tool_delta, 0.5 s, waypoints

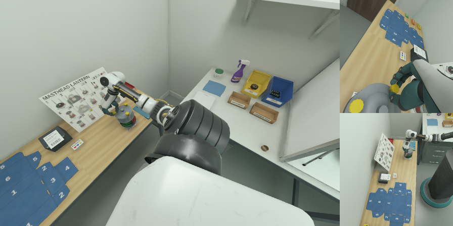R -352 579 424, 1 100 1, -76 1 -65, 14, tips 14 33 124, 23 61 125, 6 62 125, -10 40 65, -21 39 59. Base. Head -69 54. Camera 1553, 0 81 59, 100 0 0

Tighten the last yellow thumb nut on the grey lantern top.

R502503499499500618486t505531486i498487496m499484492r500500494l501500495 B500500500 E500500
